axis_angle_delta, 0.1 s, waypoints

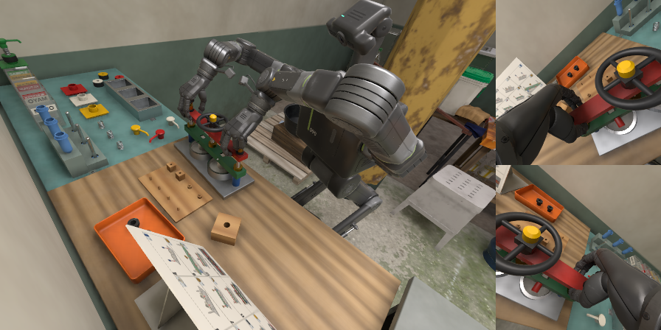R 461 -288 159, -1 0 -100, 97 23 -1, 30, tips 15 23 124, 23 68 125, 6 68 125, -10 43 56, -22 42 51. L 405 -59 159, -1 -1 -100, -97 -24 1, 30, tips 15 -24 124, 23 -69 125, 7 -69 125, -10 -43 56, -22 -42 51. Base. Camera 674 440 605, -41 -62 -67, -88 45 13

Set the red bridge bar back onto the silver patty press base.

right position: -0.2 0.1 -1.0; rotation: -0.07 0.93 0.37 1.0; gripper: 1.5; thumb: 0.2 3.3 -1.2; index: -0.2 -1.8 -0.5; middle: 0.0 -1.8 -0.7; ring: 0.0 0.0 0.0; little: 0.1 -0.2 0.1
left position: -0.1 0.1 -0.9; rotation: 0.11 0.93 0.35 0.5; gripper: 1.5; thumb: 0.2 -3.3 -1.3; index: -0.2 1.8 -0.5; middle: -0.1 1.7 -0.6; ring: 0.0 0.0 -0.1; little: 0.0 0.0 0.0
base: 0.0 0.1 0.0
